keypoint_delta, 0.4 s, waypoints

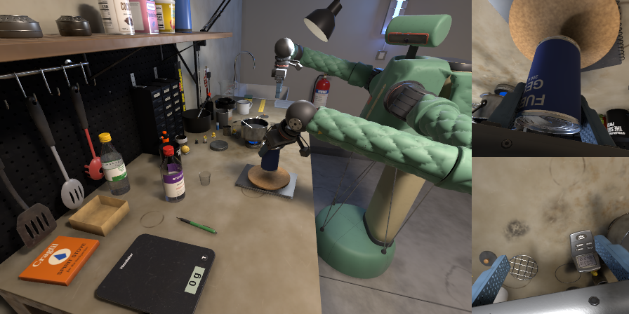R 227 287 1162, 0 100 0, -25 0 -97, 110. L 129 382 705, -29 82 50, -86 0 -50, 61. Camera 506, 1 50 86, 100 -2 0

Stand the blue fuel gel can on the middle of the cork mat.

R499501500500499500500499499 L502528496507500503496500496
